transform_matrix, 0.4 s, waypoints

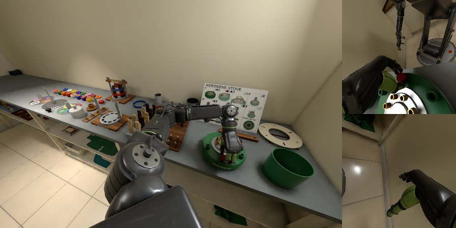R 224 -324 511, -10 -20 -97, 99 7 -12, 96, tips 15 -12 123, 21 106 124, 4 106 125, -13 107 122, -28 104 102. L 430 286 947, 1 -2 -100, 35 94 -1, 28, tips 16 -26 125, 24 -69 125, 6 -70 125, -10 -42 56, -22 -42 51. Base. Head 66 35. Camera 57 82 1438, 33 75 -57, 92 -40 0
right matrix: -0.095 0.990 -0.102 0.224 0.977 0.073 -0.200 -0.324 -0.191 -0.118 -0.974 0.511; gripper: 0.096; thumb: 0.015 -0.012 0.123; index: 0.021 0.106 0.124; middle: 0.004 0.106 0.125; ring: -0.013 0.107 0.122; little: -0.028 0.104 0.102
left matrix: -0.936 0.351 0.010 0.430 0.351 0.936 -0.018 0.286 -0.015 -0.013 -1.000 0.947; gripper: 0.028; thumb: 0.016 -0.026 0.125; index: 0.024 -0.069 0.125; middle: 0.006 -0.070 0.125; ring: -0.010 -0.042 0.056; little: -0.022 -0.042 0.051
base: 0.000 0.000 0.000
head: 1.157 0.610

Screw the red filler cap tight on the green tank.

right matrix: -0.095 0.990 -0.101 0.224 0.977 0.073 -0.200 -0.325 -0.191 -0.118 -0.975 0.511
left matrix: -0.937 0.350 0.010 0.430 0.350 0.937 -0.014 0.286 -0.014 -0.010 -1.000 0.948; gripper: 0.047; thumb: 0.016 -0.015 0.124; index: 0.024 -0.076 0.125; middle: 0.006 -0.077 0.125; ring: -0.010 -0.040 0.062; little: -0.021 -0.041 0.055
